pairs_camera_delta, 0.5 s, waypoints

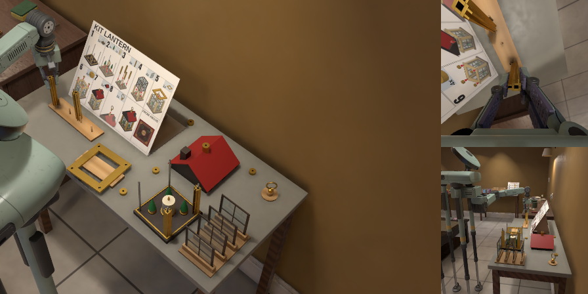R -588 -231 1962, -9 65 75, -90 27 -34, 19. Base. Camera 1504, 8 -65 -75

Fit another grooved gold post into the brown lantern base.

position x=+26 y=+8 z=-63 rotation rx=+0.1 ry=+0.0 rz=+0.0 grip=-9
